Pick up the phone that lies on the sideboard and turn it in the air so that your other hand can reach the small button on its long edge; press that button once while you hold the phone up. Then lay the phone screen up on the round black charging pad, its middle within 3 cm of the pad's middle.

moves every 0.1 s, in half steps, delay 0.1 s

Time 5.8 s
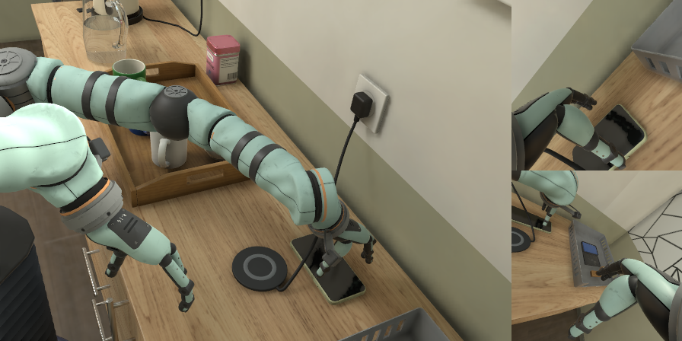C539 R480620341500600500594500467081t513490603i518589604m503590605e402559300 L554660388499600499410499456081t513510603i518411604m503410605e476615428

L491502509
L484510518
L478526529
L476540535e506514548
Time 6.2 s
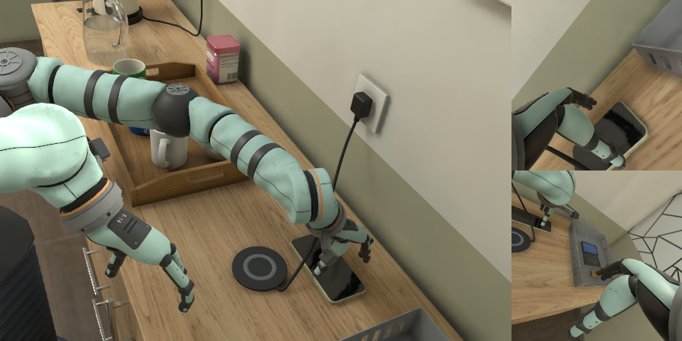C539 R480620341500600500594500467081t513490603i518589604m503590605e402559300 L552662390500600500410499456081t513510603i518411604m503410605e477616436

L483532524
L491516509
L496506502
L496502501
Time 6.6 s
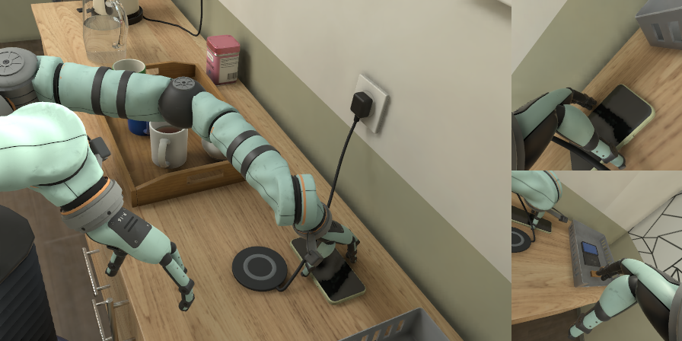C539 R480620341500600500594500467081t513490603i518589604m503590605e402559300 L550668395499600499410499457081t513510603i518411604m503410605e478618440

L496500501
hold
hold
L496500501t500495501i500505501m500506500
Lt500489501i500511501m500511500
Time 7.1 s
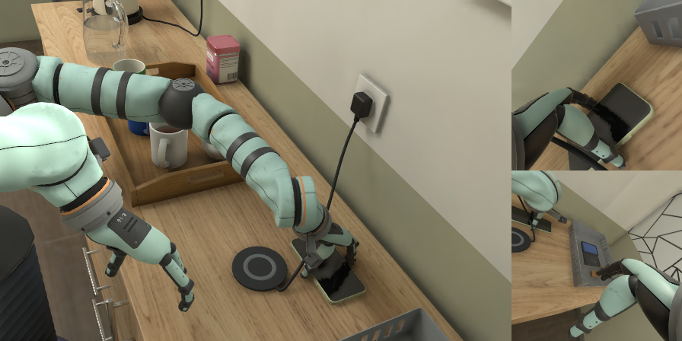C539 R480620341500600500594500467081t513490603i518589604m503590605e402559300 L550669395499600500410499456081t513509604i518412605m504411605e478618440

L496500501t500489501i500512501m500513500
Lt500488500i500506500m500513500
L496500501t500496501i500502501m500501501
Lt500488502i500508502m500502501
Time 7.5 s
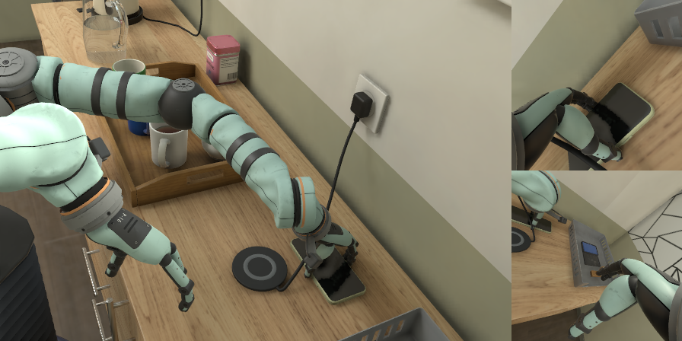C539 R480620341500600500594500467081t513490603i518589604m503590605e402559300 L550669395500600500410500456073t513503604i518418605m504418604e478618440

Lt500481502i499514502m500505501
Rt515507502i501506498m500503500 Lt500478501i499515501m500507501
Rt540533497i502517491m500513497
Rt550558483i503524485m500523493
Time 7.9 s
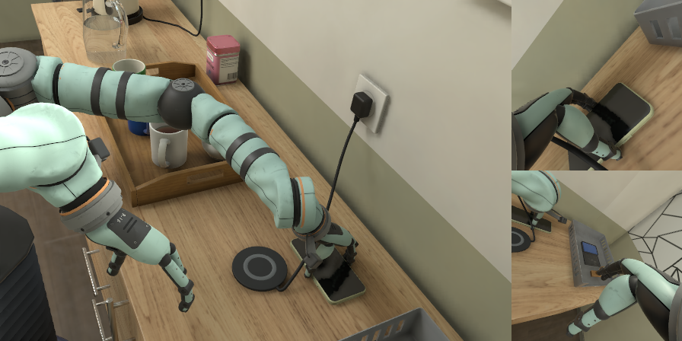C539 R480620341500600500594500467081t521493604i518592603m503591605e402559300 L550669395500600500410500456072t513502605i518418605m503417605e478618440

Rt532575466i504526480m500529487
Rt497570461m500523487
Ri502508491m500512491
Rt487518489i500502498m500507493
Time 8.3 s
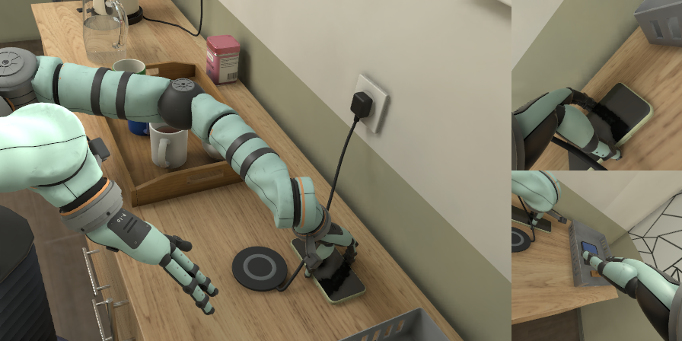C539 R480620341500600500594500467030t556579567i522619583m503624591e402559300 L550669395500600500410500456072t512502605i518418605m503417605e478618440

Rt494504498i500496504m500498501
Rt496495508i501488511m501459517
Rt489489513i502485513m501418501
Rt481484513i502482512m501418466
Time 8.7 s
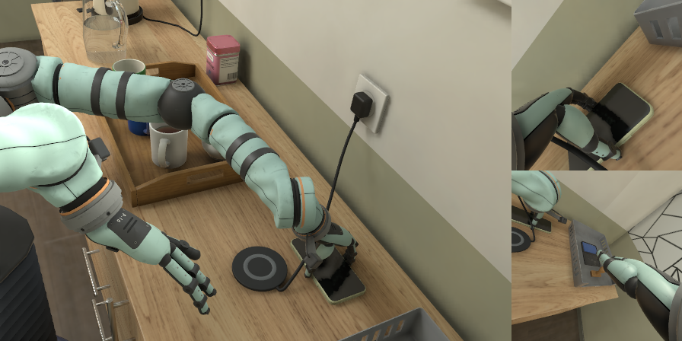C539 R480620341500600500594500467013t548581569i523612590m504602603e402559300 L550669395500600500410500456072t512502605i518418605m503417605e478618440

Rt482488507m501450451
Rt488492502i500489505m500485466
Rt494496500i500493503m500498488
Rt498497501m500500494
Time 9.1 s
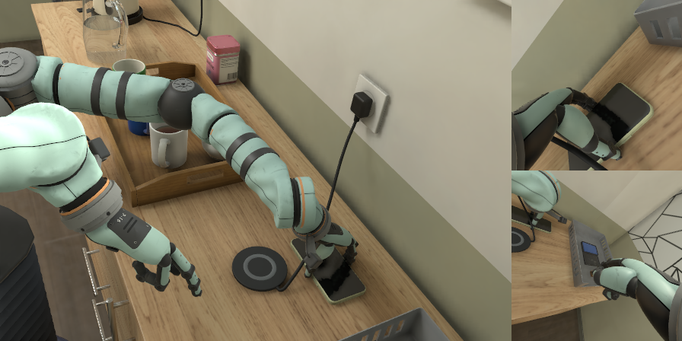C539 R480620341500600500594500467000t528567579i524594601m504533558e402559300 L550669395500600500410500456072t512502605i518418605m503417605e478618440

R498496502m500501495 L498500500
R497494510503502496500t500499500e509512493 L499496496500502502500
R499488522507504489500e511516489 L505492491500508502500
R501484536512504482500 L512484486498516500500
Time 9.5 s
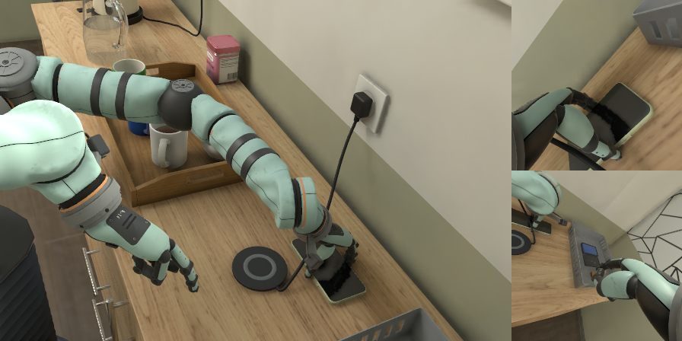C539 R480619344504600502594497466000t527566579i524592602m504534554e403560299 L551669394499600500409499459072t512502605i517418605m503417605e478618439

R500480546513506478500 L518472480496520499500
R498476551515506478500 L523462473493526493500
R501478552515506476500 L528452466486530488500
R503480552515506476500 L524442465478526489500
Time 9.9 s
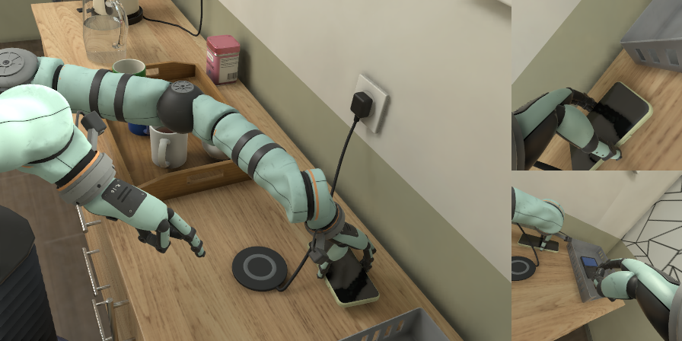C539 R481615355521597512591486461000t527565579i524592602m504534554e403559302 L557662387503600494403501477072t512502605i517418605m503417606e477617436

R505482552515508478500 L514432466473518491500
R505482552515508478500 L494418472470510502500t502480501i500515501
R503482552517506476500 L472408483472504514500
R505482552517506476500 L448412501479496525500
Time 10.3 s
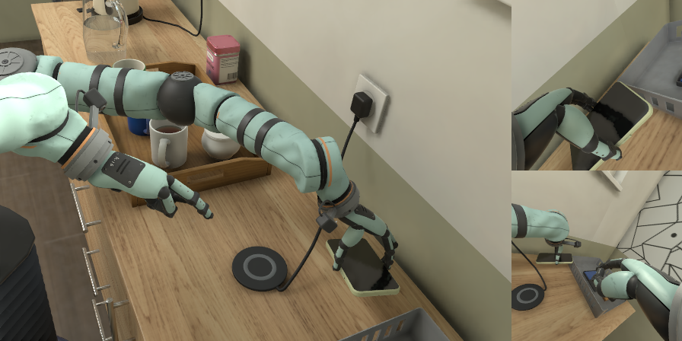C539 R483611367538590522585475453000t527565579i524592602m504534554e406558308 L557646381500596474401496486072t513502605i518418605m503418606e477611439

R507484554515506476500 L432420519486492532500e498458529
R509488555515506476500 L423430530492492535500e496458533
R513490555515506476500 L422434536497492539500e493462525
R517492556515508476500 L422438538499490538500e491462523
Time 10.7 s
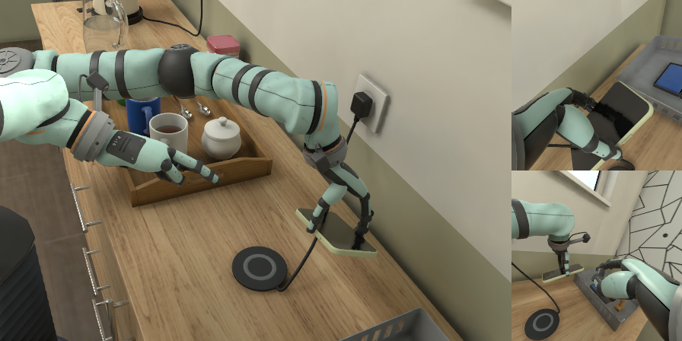C539 R486609378552580529578468447000t527565579i524592602m504534554e409558314 L543632385481592466405474481072t513503605i518419605m503418606e477604446

R521496556515508476500 L420440538501490538500
R524504547512506480500 L419442541503492540500
R525510535508504487500 L422446540503492538500
R521512524505500491500e522518529 L438456534502492530500
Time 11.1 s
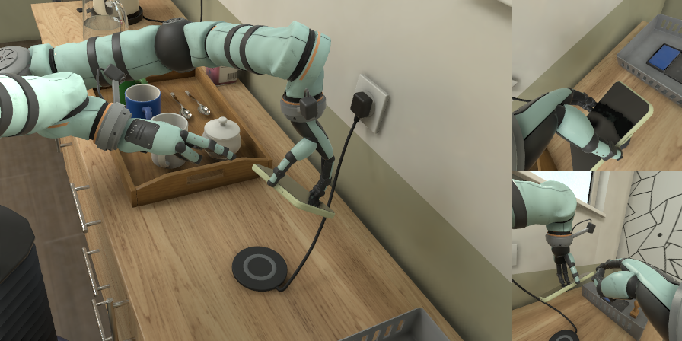C539 R493609390566567533570462439000t527565579i524592602m504534554e417561328 L523619394457582463420446474072t513503605i518419605m504418606e473594455

R514510512503500496500e513512521 L455468524503496522500
R504504503e507508511 L473482511502498514500
L488492504
hold
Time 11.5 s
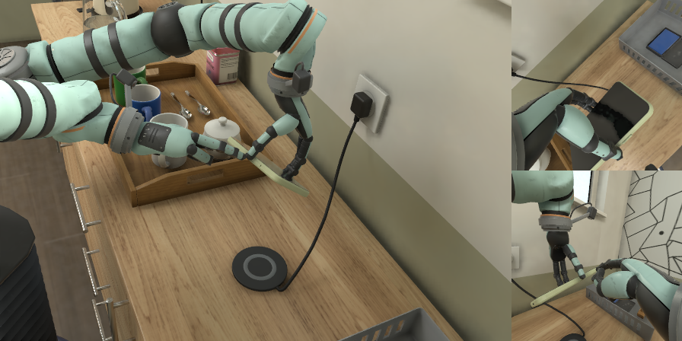C539 R495611392567566534569462438000t527565579i524592602m504534554e418562331 L517615397450578462426439472072t513503605i518419605m504418606e472591458

hold
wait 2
R496496499
R496494499 L496496497
R496494497
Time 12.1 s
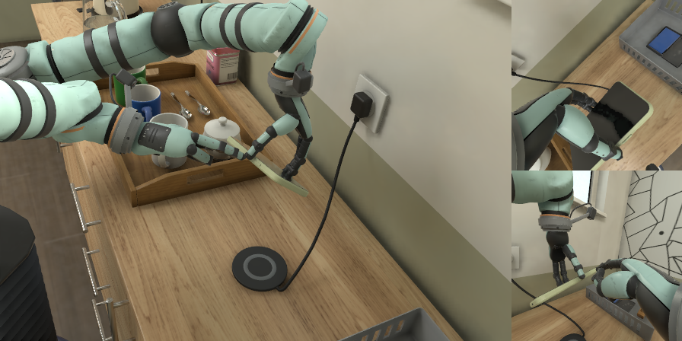C539 R495611392567566534569462439000t527565579i524592602m504534554e418562331 L517615397449577462427438472072t513503605i518419605m504418606e472591458

hold
R496496499
hold
R500500502
R515508504 Lt500479501m500506500
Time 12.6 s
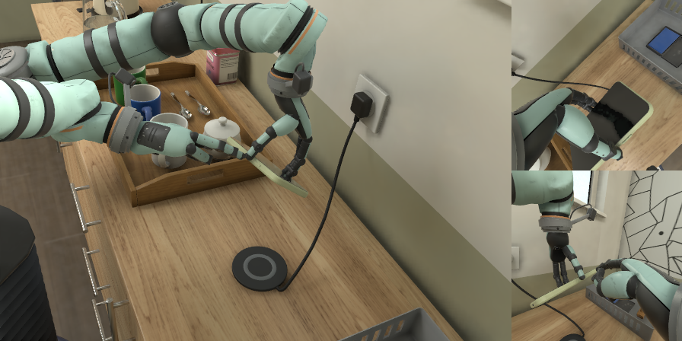C539 R495611392567566534569462439000t527565579i524592602m504534553e418562331 L517615397449577462427438472072t513503605i518419605m504418606e472591458

R525516507
R523516509
R515512508
R509506505
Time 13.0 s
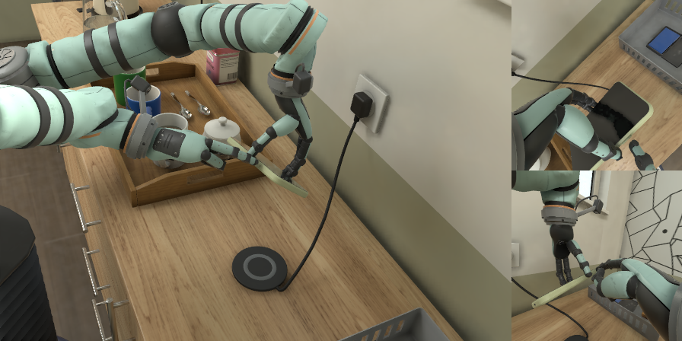C539 R500615394567566534569462439000t527565579i524592602m504534554e421565334 L517615397449577462427438472072t513503605i518419605m504418606e472591458

R506504501 L496494499
hold
R500500500i500499501 Li500517502
hold
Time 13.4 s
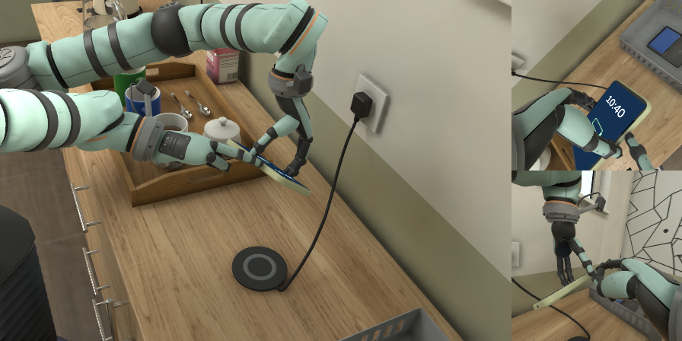C539 R501616394568565534568461438000t527565579i524594601m504534554e422567335 L517615397449577462427438472072t514501605i518417605m503416605e472591458

Ri500498501
R494496497 Lt498482501i500519502
R485486490 L494496497502502498500
R475472477i500498501 L494500497501504496500
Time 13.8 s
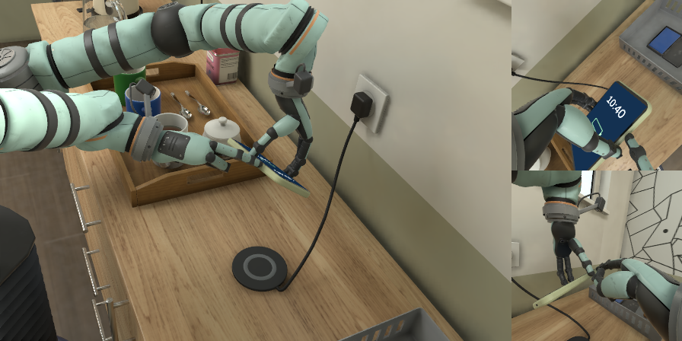C539 R501615394568565534569461438000t527565579i524593602m504534554e422566335 L517615397449578462427438472072t513501605i518417605m503417605e472591458

R467462462i500499500 L496504497503508492500
R463454448i500500499 L495510495504512487500t502479501i499515501
R465446432i500501499 L495518491508516481500
R469444419i500501500 L495522491509518477500
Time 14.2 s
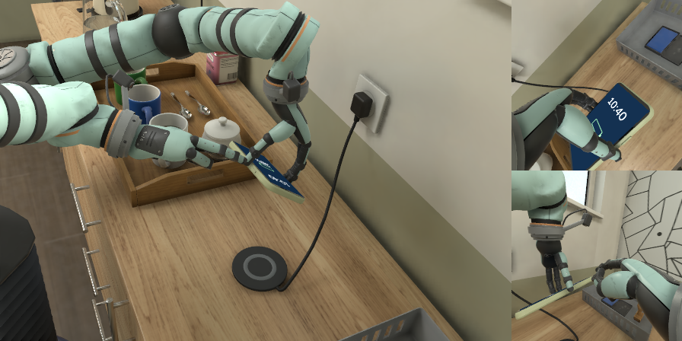C539 R494607385567565534569461439000t527565579i524591602m504534553e416561326 L517618396453582468420445476072t511503605i518419606m504418606e472592459

R472444411 L493526491509520475500
R477446412 L493528491509520475500
R482456426 L493528491509520475500
R488466441 L495530491509520477500
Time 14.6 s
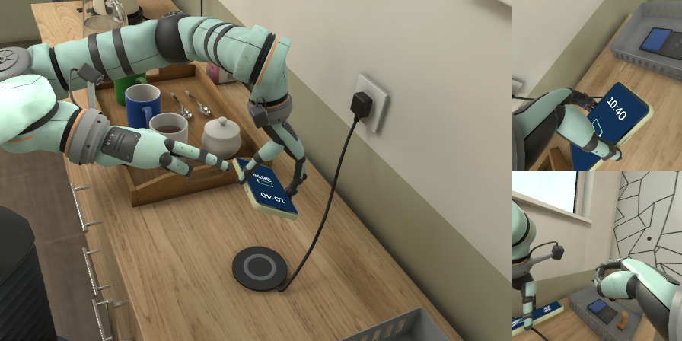C539 R489595364567566535569462439000t527565579i524592602m504534554e402557305 L517626394468593483407466487072t512503605i518419605m504418606e473597462

R493476459 L495532491509520477500
R494482472 L495536491509520475500t503479500
L493540493509520475500
R496494497 L493546493509520477500
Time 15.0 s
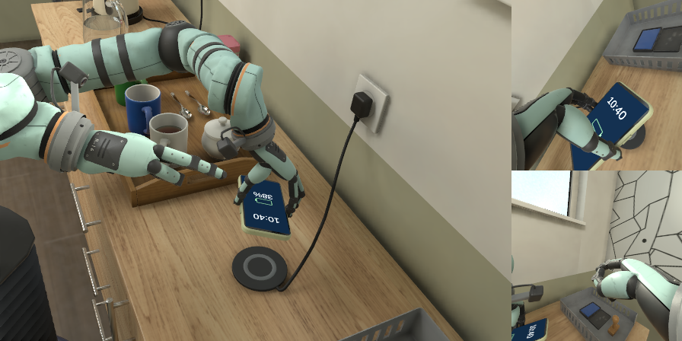C539 R488592358567566534569462439000t527565579i524592602m504534554e398558299 L516635393484599493401484500072t513502605i518418605m503418606e474603465

L493558493509520477500
R498498500 L493570493507518479500
L496582497504510487500
L498584498501504496500t500479501i499516501
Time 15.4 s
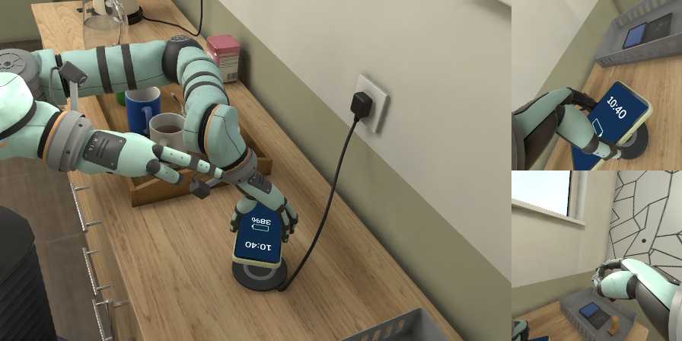C539 R488592358567566534569462439000t527565579i524592602m504534554e398558299 L516649392498600500401498511072t514502605i518418605m503418606e474610466

L496570499
L496554501
L496536501
L496522501
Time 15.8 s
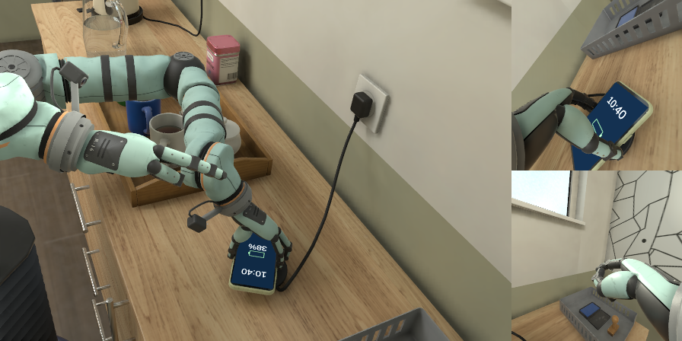C539 R489592358567566534569462438000t527565579i524592602m504534554e398558299 L516664392498600500401498512072t514503605i517419605m503418606e474619467

L498510500
L498502500
hold
Lt499478501i500515501m500505500
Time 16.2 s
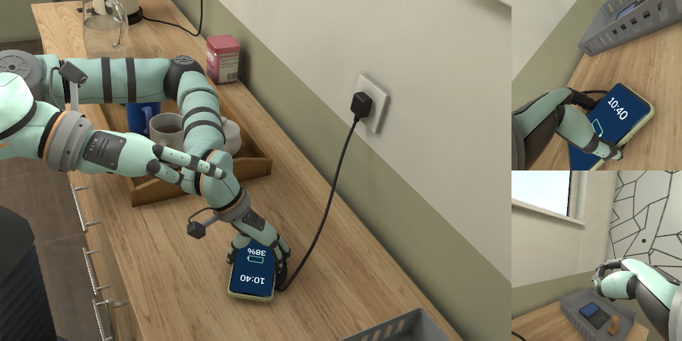C539 R488591358567566534569462438000t527565579i524592602m504534554e398558299 L516667392499600500401499512072t514503605i517419605m503418605e474621467

hold
hold
hold
Lt500481501i500513501m500504500
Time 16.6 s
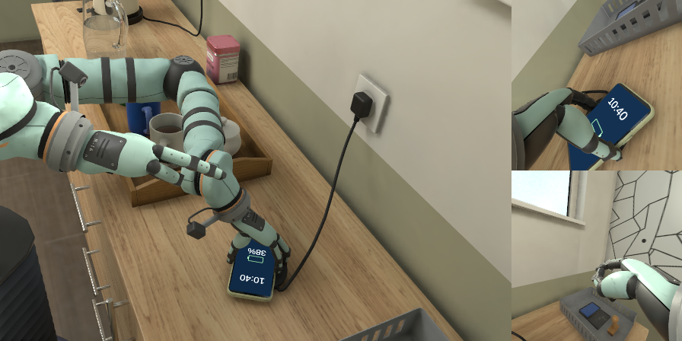C539 R488592358567566534569462438000t527565579i524592602m504534554e398558299 L516667392499600500401499512072t512503605i518419605m503418605e474621467

Lt500491501i500506501m500502500
L498494498t500501500i500499500m500499500
L498490498t500501500
L498480500t500501500i500499500m500498500
L496468501500500498500t500501500i500498500m500498500
L492452501t500503500i500496500m500496500
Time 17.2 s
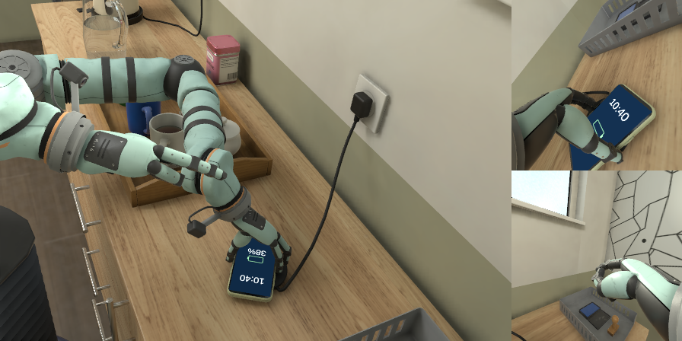C539 R489592358567566534569462438000t527565579i524592602m504534554e398558299 L516665392499600500401499512076t512505604i518417605m503417605e474620467

L490436501t500505499i500495499m500495500
L482422504i500496499
L472414506t501502499m500497500
L463422509
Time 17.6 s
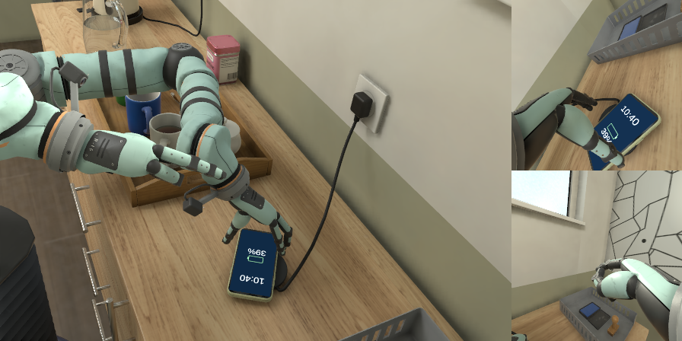C539 R488592358567566534569462438000t527565579i524592602m504534554e398558299 L514650392500600500401500512081t512510603i518411604m503411605e473610469

L457436510
L461452509
L469468506
L480484503
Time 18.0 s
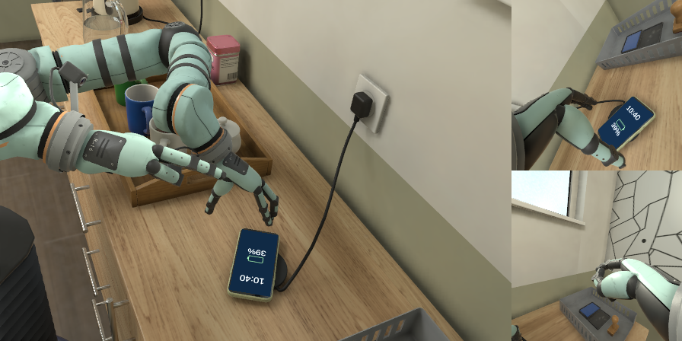C539 R488591358567566534569462438000t527565579i524592602m504534554e398558299 L506639394500600500401500512081t513510603i518411604m503410605e472604471

hold
hold
hold
hold
hold
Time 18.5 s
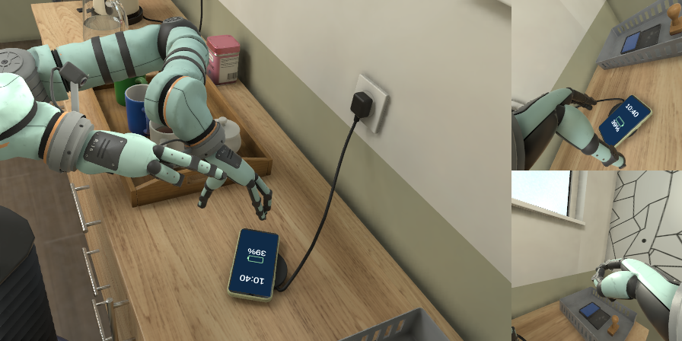C539 R488592358567566534569462438000t527565579i524592602m504534554e398558299 L504637394499600500401499512081t513510603i518411604m503410605e471603471

hold
hold
hold
hold
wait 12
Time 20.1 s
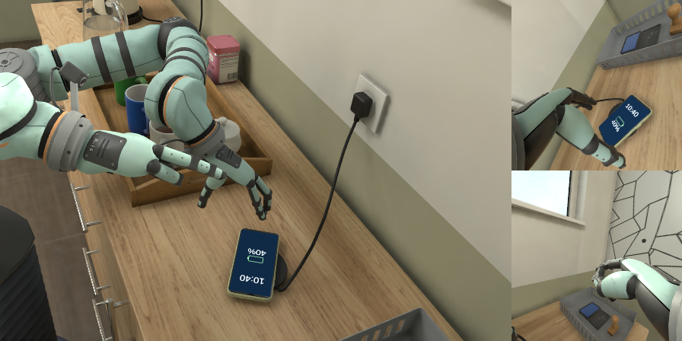C539 R488592358567566534569462438000t527565579i524592602m504534554e398558299 L504637394499600500401499512081t513510603i518411604m503410605e471603471

done
